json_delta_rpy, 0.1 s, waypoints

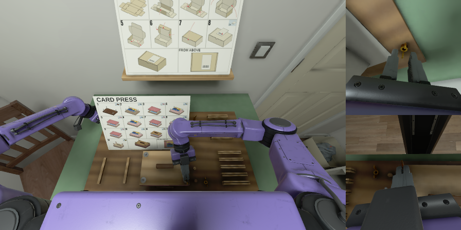R 203 -55 95, -72 -14 -68, -20 98 0, 2. L 508 388 50, 24 -20 -95, 64 77 0, 24. Base. Head 0 57. Camera 120 0 703, 54 0 -84, 0 -100 0

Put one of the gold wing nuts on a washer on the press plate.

{"right": {"position": {"x": 0.1, "y": 0.2, "z": -2.0}, "rotation": {"roll": 0.1, "pitch": 0.0, "yaw": 0.0}, "grip": 0.00}, "left": {"position": {"x": 0.1, "y": -0.1, "z": 0.0}}, "base": {"forward": -0.3, "left": 0.0, "turn_left": 0.1}, "head": {"pan": 0.8, "tilt": -0.3}}
